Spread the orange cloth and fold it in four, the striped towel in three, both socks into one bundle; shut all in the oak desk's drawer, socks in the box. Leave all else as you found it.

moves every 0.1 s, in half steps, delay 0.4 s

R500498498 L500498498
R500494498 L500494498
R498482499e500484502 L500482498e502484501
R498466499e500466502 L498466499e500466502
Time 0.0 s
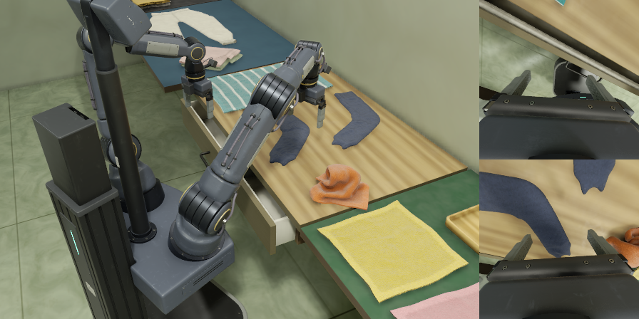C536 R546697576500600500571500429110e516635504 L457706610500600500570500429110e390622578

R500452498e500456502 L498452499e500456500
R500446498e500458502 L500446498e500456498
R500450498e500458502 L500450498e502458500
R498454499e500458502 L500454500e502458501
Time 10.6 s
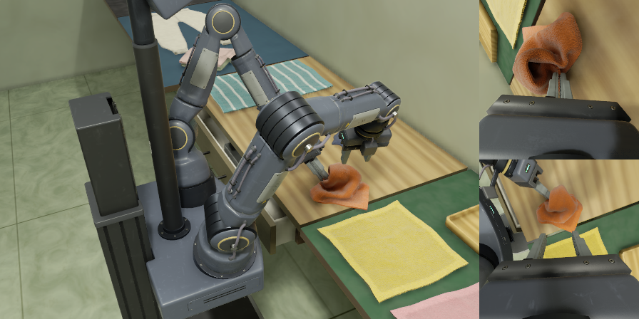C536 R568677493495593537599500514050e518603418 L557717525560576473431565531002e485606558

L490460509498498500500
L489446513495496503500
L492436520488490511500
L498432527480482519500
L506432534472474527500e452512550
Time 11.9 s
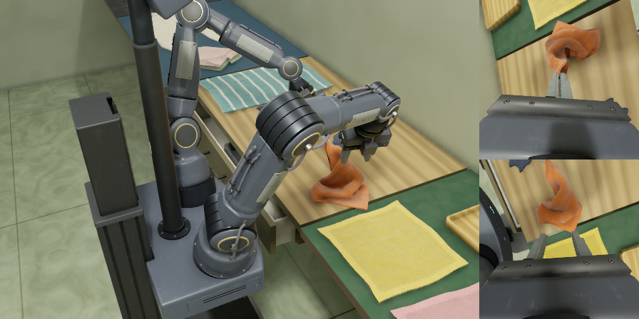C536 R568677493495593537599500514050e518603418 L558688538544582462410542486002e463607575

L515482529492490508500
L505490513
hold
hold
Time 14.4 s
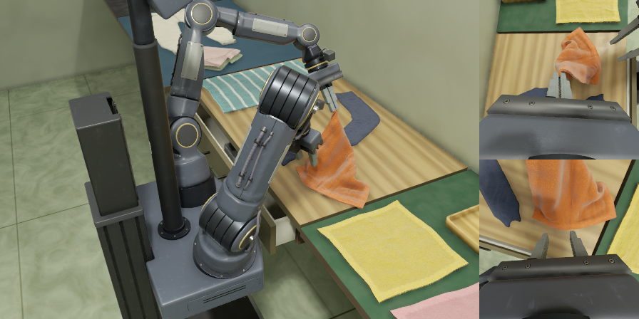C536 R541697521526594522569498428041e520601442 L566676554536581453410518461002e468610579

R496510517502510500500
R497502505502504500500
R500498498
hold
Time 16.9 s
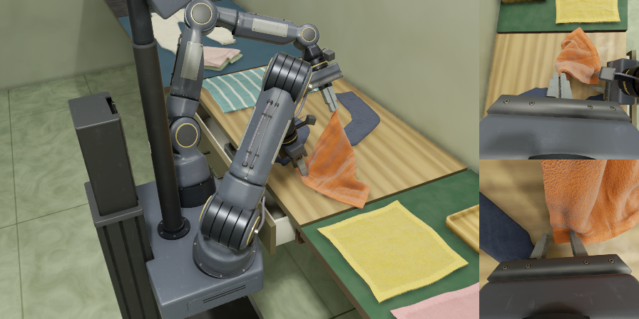C536 R540720540533594508539494408041e522611478 L566676554536581453410518461002e468610579

R500504500
hold
hold
hold
hold
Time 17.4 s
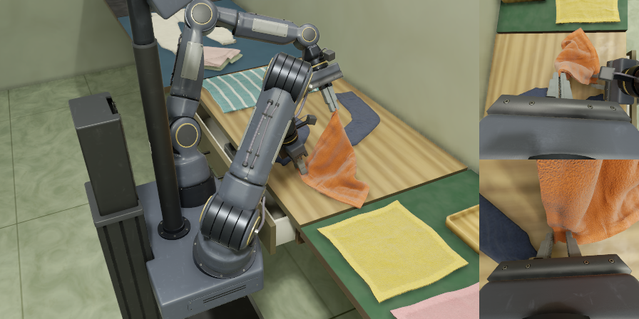C536 R541720539534594508538494408018e522611478 L566676554536581453410518461002e468610579

hold
R499496496 L500496498
R501484494 L502492500
R506464490500496500500 L505484503
R511444487500492500500 L505480505
R525432476502480500500 L510476506504498499500
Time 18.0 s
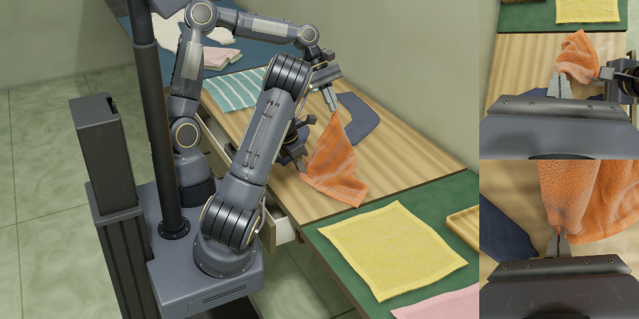C536 R541720540534594508539494408002e522611478 L566676554536581453410518461002e468610579

R540430468502464501500 L514476507506498499500
R552426461502452501500 L519476510508498500500
R560428459504446501500 L519478512508498500500
R564426456504442501500 L519476512510498498500
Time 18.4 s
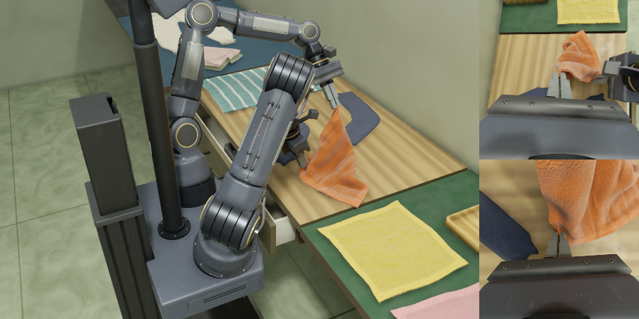C536 R542713538533594509541495409002e522608472 L567673555536581453410518461002e469610579

R562430457504442501500 L519476512510498498500
R566428458504440499500 L520476514510498498500
R568428459503440497500 L521476511510496498500
R570430467502442491500 L522476507507496496500
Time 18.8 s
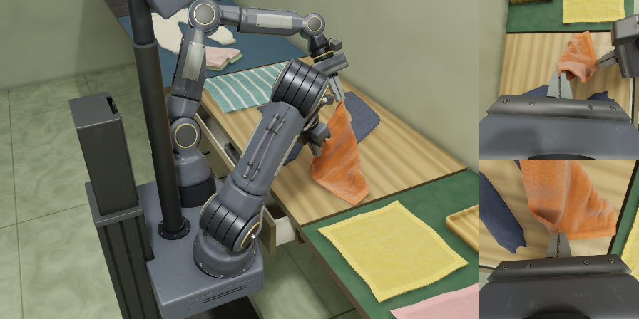C536 R553698531527594522568497427002e526604451 L571669557537583458410520461002e471610578

R576432474503444487500 L522476505507498496500
R584434482504446481500e534524478 L522476505507498496500
R587436488505450476500 L523474503507498494500
R588438489504450474500 L525474500505498495500
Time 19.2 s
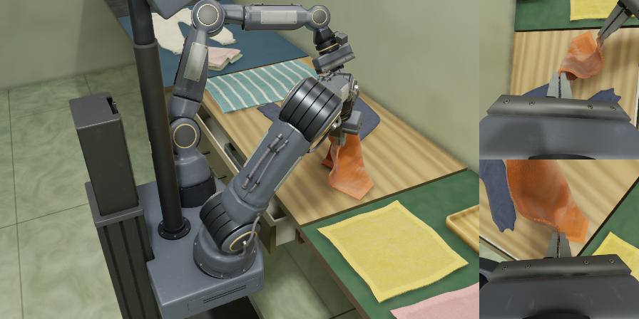C536 R567683522515593534592499461002e529605433 L575664560539585465411524461002e474610576

R584440490504452474500 L523476501505500497500
R582442491505454476500 L523476501505500497500
R574446491505458478500 L520478499505498495500
R554460493504468483500 L515484501
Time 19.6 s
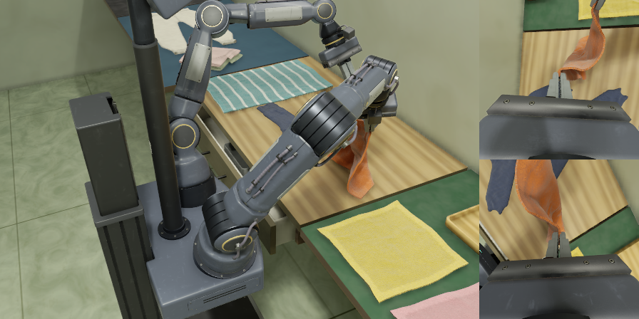C536 R585668518512590542599488498002e535610428 L580659561542585469413529461002e477611575

R534472496503480487500 L508488500501498498500
R516486498501490494500 L502492500501500498500
R502494500500496498500
hold
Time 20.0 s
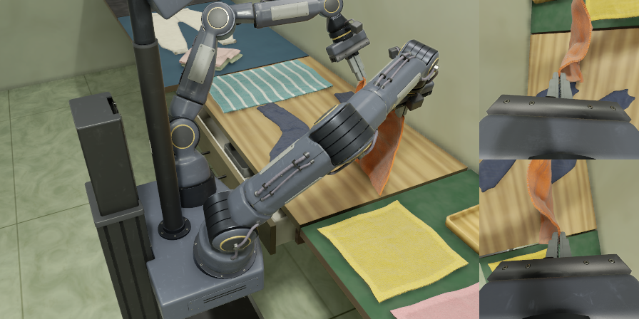C536 R602656516511586549591471530002e544616429 L586654561544585473413533462002e481612573

hold
hold
hold
hold
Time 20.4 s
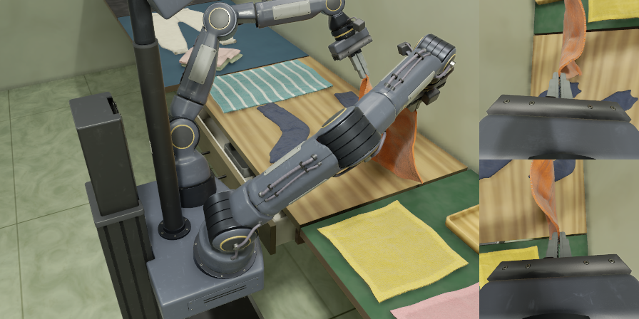C536 R607653515511585551586466538002e546618431 L587653561545585474414534462002e482612573

R496500501
hold
R498498500
hold
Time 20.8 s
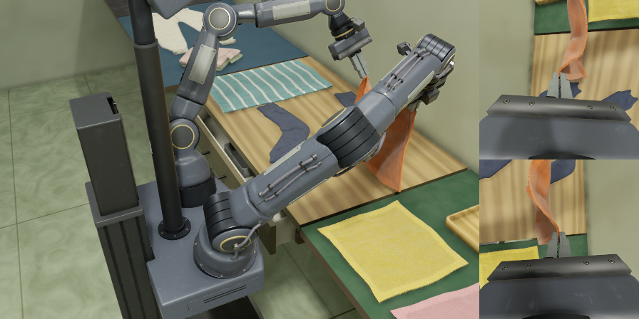C536 R607653515511585551586466538002e546618431 L587653562545585474414534462002e482612573

hold
hold
hold
hold
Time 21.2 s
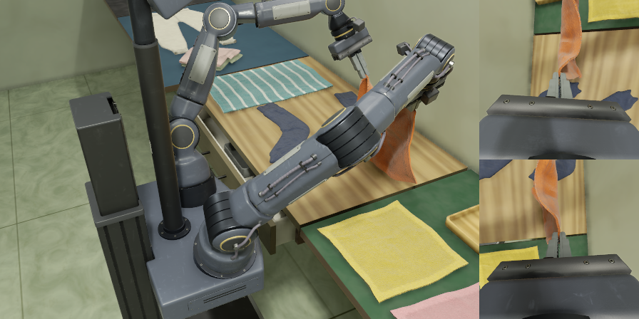C536 R607653516511585551586466538002e546618431 L587653562545585474414534462002e482612573

hold
R504508499499500496500 L501508506502498500500
R512522497499500494500 L507522513506498499500
R520542497496500493500 L512542518508498498500
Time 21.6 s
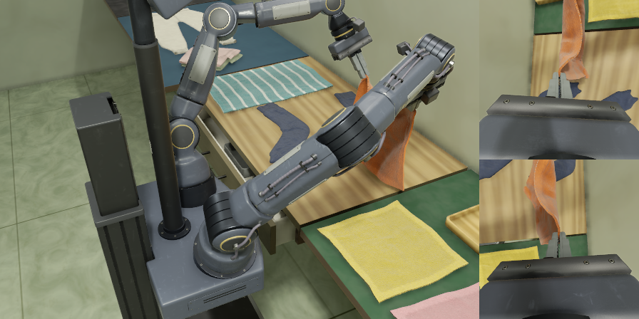C536 R607653516511585551586466538002e546618431 L587653562545585474414534462002e482612573

R524558496494502493500 L512558518510496498500
R513572495492504494500 L505572513510496500500
R496578493494504493500 L493580504508496500500
R476578487495502495500 L475580491504496501500
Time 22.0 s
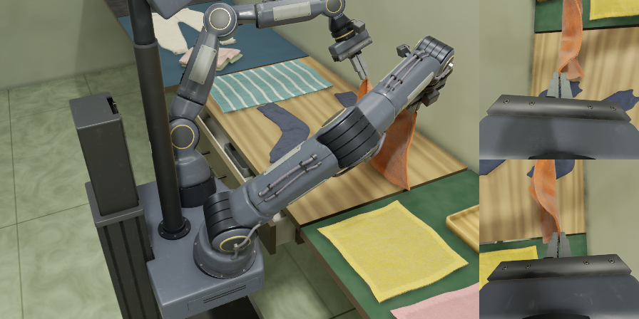C536 R609655516513585550586465538002e547619431 L588655563546585476414535462002e483612573

R460576481 L459576485504498501500
R449578477498500499500 L450576479
R447574476498500499500 L447574476
R443574476498500499500e486494477 L443576475502498501500
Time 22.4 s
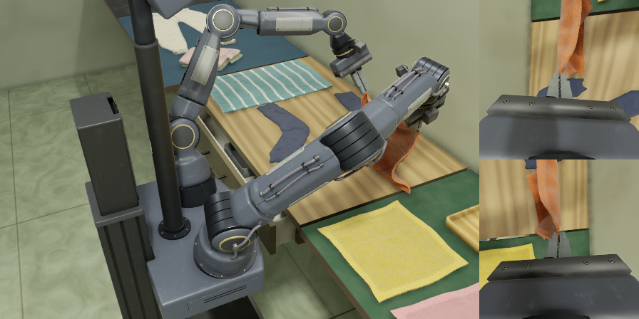C536 R611670515518587546585463537002e548620430 L589670565546587482415537463002e484613574

R445572476 L443572476
R440572473498500499500 L440572473
R440562473 L441564475502498500500
R433554471498500499500 L434554472502498501500
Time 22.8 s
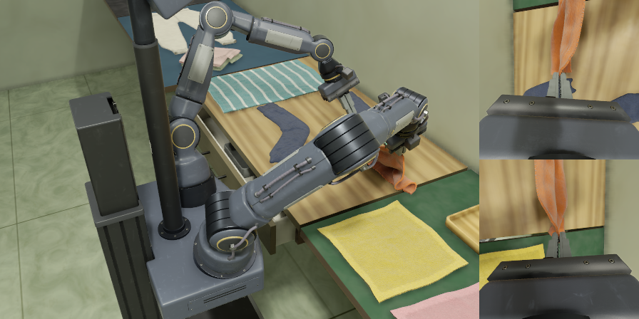C536 R602687510519588544585463537002e544618424 L580687561546587484415538463002e478611574

R429540470498500499500 L429540470502500501500
R425530468496502499500 L424530467504500501500
R422526467 L422524467
R420524466498500499500 L422522465502498501500
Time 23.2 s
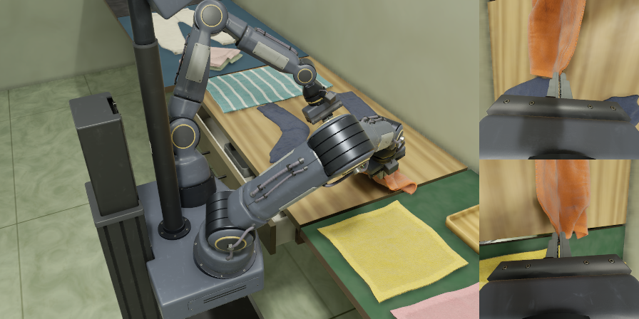C536 R590702505520588543585462537002e540616420 L568702556546588486415538462002e475609573

R420522466498500499500 L422524465502498501500
R427520468496500499500 L425522468502498501500
R431520471 L431520471502498501500
R447516478498500499500 L447514478
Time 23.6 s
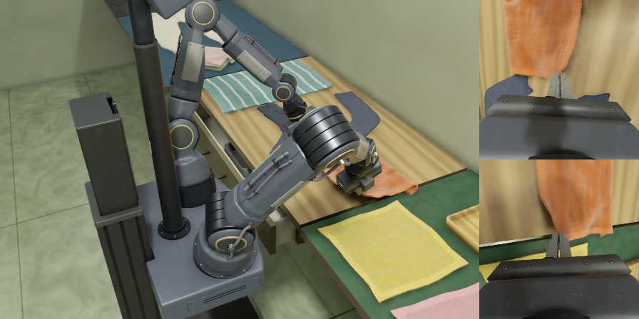C536 R575710498521589541585462537002e532610419 L552710549545589488415538463002e469605569

R463510484498502500534 L465510484502500501534
R482504494 L484504492
hold
R500500500500498498500
